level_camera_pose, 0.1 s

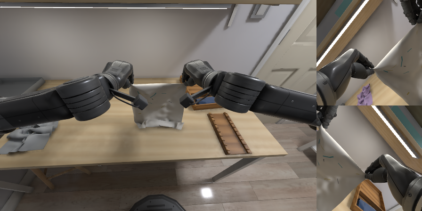R 112 248 372, -4 81 59, -33 -57 76, 0, tips 15 40 126, 21 53 126, 4 49 127, -12 47 122, -28 49 110. L -108 243 357, -4 80 60, -23 58 -79, 0, tips 14 -38 125, 23 -50 126, 3 -50 126, -12 -47 122, -28 -49 109. Base. Head -3 36. Camera 498, 1 72 69, 100 -1 0
R528562343496581559467443576000t500500500i500500500m500500500r500500500l500500500 L473561339496580560477558421000t500500500i500500500m500500500r500500500l500500500 B500500500 E500500

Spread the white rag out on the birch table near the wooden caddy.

R528556341495577564468438572000t501514495i499492497m500495497r500501499 L473555337496576565477562425000t502486495i498509497m500502499
